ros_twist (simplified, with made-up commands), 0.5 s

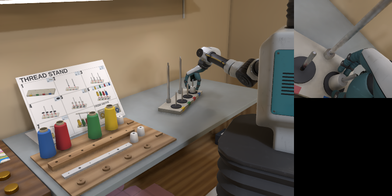R 531 -630 52, -1 0 -100, 100 -8 -1, 37, tips 16 21 124, 24 73 125, 6 73 125, -10 42 60, -22 40 55. Base. Camera -22 739 523, 50 -79 -34, -85 -52 -5

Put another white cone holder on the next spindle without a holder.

twist: {linear: {x: 0.000, y: 0.000, z: 0.027}, angular: {x: 0.00, y: 0.00, z: 0.00}}
gripper: {position: 0.038}
thumb: {thumb_x: 0.000, thumb_y: 0.000, thumb_z: 0.000}
index: {index_x: 0.000, index_y: 0.000, index_z: 0.000}
middle: {middle_x: 0.000, middle_y: 0.000, middle_z: 0.000}
ring: {ring_x: 0.000, ring_y: 0.000, ring_z: 0.007}
little: {little_x: 0.000, little_y: -0.001, little_z: 0.006}
cmd_vel: {linear: {x: 0.000, y: 0.000}, angular: {z: 0.000}}
